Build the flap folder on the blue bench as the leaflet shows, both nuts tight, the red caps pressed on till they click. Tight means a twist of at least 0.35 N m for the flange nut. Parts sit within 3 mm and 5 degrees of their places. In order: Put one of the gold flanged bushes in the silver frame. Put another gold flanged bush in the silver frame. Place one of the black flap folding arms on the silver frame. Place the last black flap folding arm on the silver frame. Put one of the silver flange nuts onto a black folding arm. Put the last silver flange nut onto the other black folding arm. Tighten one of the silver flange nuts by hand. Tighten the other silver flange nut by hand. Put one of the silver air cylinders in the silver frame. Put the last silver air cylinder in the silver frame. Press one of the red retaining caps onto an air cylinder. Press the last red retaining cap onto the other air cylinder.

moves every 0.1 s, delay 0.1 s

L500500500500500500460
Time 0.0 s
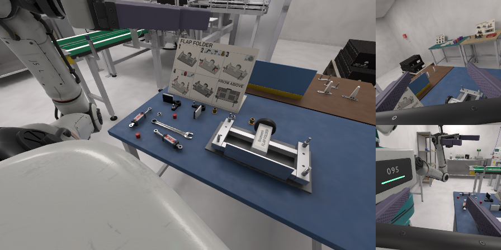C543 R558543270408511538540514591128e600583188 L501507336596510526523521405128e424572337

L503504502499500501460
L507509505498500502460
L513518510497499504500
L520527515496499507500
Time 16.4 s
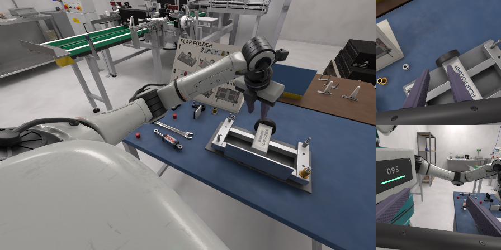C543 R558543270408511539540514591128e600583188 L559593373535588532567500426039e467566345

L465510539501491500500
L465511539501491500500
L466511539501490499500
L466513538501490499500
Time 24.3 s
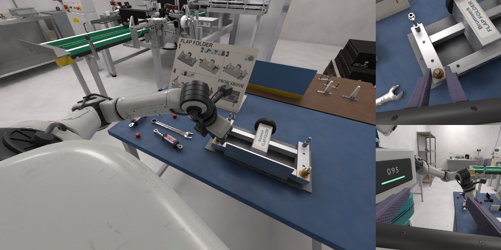C543 R558543270408511538540514591128e600583189 L527608352536587533569499427029e431571341

hold
hold
L500492500
L499483501500500500505
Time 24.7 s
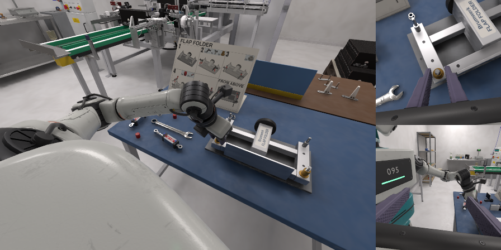C543 R558543270408511538540514591128e600583189 L527607352536587534569499427029e431570341

L498473506
L496467514500498500500
L492469527500495500500
L489475538500493501500
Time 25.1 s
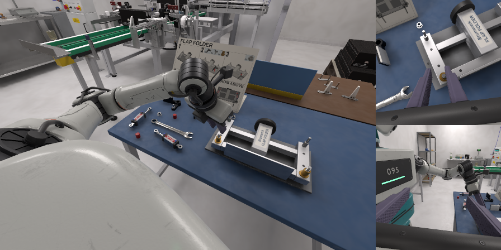C543 R558543270408511538540514591128e600583189 L525595356536587534570499429034e433567343

L487482544500493501500
L485488547500492500500
L485497548501492500500
L485505548501492500500
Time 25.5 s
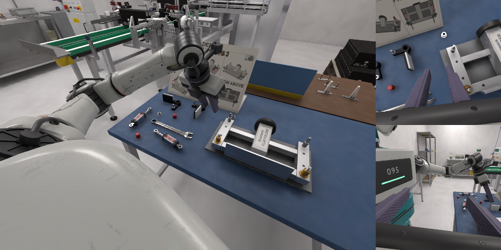C543 R558543270408511539540514591128e600583189 L518589379530587538579500439034e430561344

L485513547501491500500
L486519544501492500500
L488522538501493500500
L491523531501493499500
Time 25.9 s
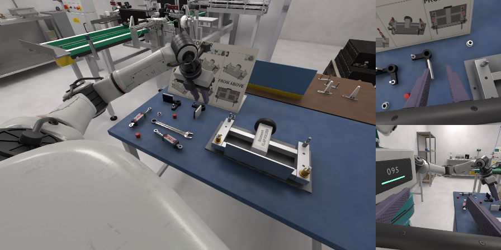C543 R558543270408511539540514591128e600583189 L512596398525587542586500449034e429562344

L495520519501495500500
L497514508502497500500
L499507502
L500502501
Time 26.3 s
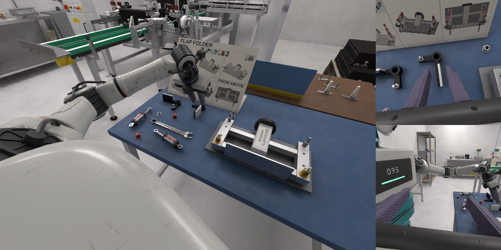C543 R558543270408511539540514591128e600583189 L510602404523587544588500453034e429563343

hold
hold
L501506501
L502512503
L502518506
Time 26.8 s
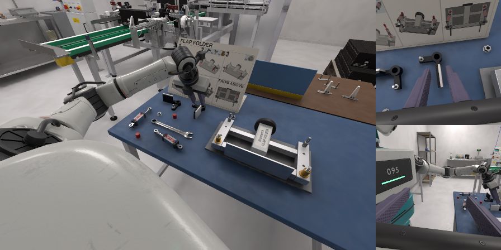C543 R558543270408511538540514591128e600583189 L510603404523586545588500453034e429564343

L503521507
L503522506
L503521505
L502516505500500500500
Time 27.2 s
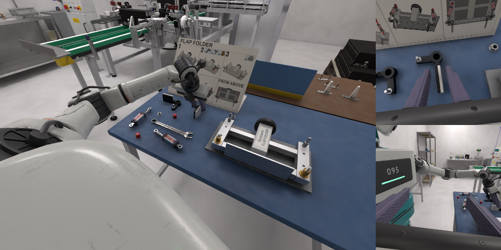C543 R558543270408511539540514591128e600583189 L512613407523587544588500453034e431568342

L502511503
L501505501
hold
hold
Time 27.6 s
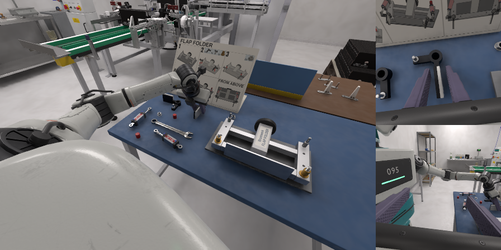C543 R558543270408511538540514591128e600583189 L512618408523587544588500453034e432569342

L500500500500500500465
hold
hold
hold
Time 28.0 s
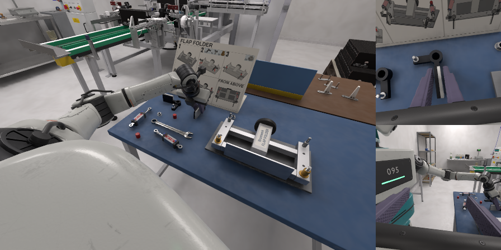C543 R558543270408511538540514591128e600583189 L512618408523587544588500453013e432569342

hold
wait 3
L500491500
L500482497
L502474485
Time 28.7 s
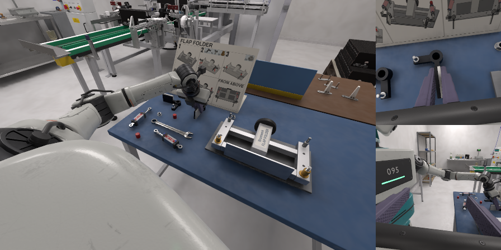C543 R558543270408511538540514591128e600583188 L512615408523587544588500453012e431567342

L504472471
L506474461
L507478454499501500500
L507482450
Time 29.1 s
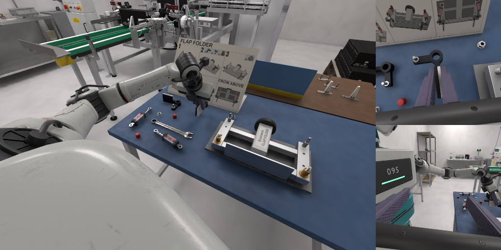C543 R558543270408511538540514591128e600583189 L515604394524586545588500453012e429565343

L507484449
L508485449
L508486448500501501500
L507487448e518501505
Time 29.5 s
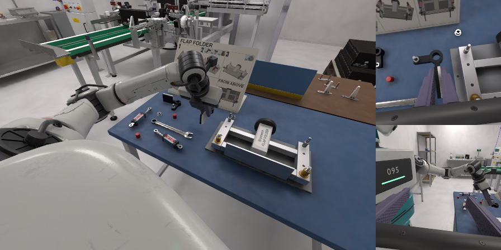C543 R558543270408511538540514591128e600583189 L518596372524586544588500452012e433566343

L507488448499501500500e519493507
L507491451e520487509
L507495457e520485509
L505501471e514490506
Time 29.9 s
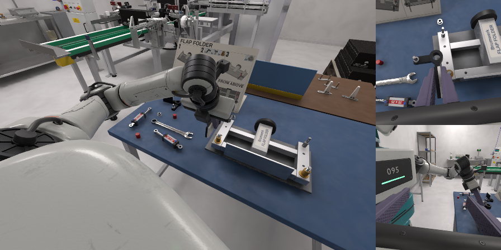C543 R558543270408511538540514591128e600583189 L521592350524586544587500451012e441561347

L503505483e507496503
L501505493e502499501
hold
L500500500
